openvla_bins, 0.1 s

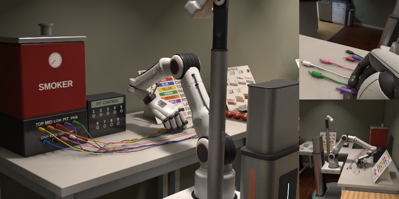R 140 147 2036, 38 82 43, 67 7 -73, 5, tips 25 47 154, 25 86 157, 9 61 105, -14 57 94, -31 55 85. Base. Camera 522, 0 -98 -18

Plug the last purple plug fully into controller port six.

129 129 128 128 128 128 10 128 128 128 128 128 128 128 128 128 128 128 128 128 128 128 128 128 128
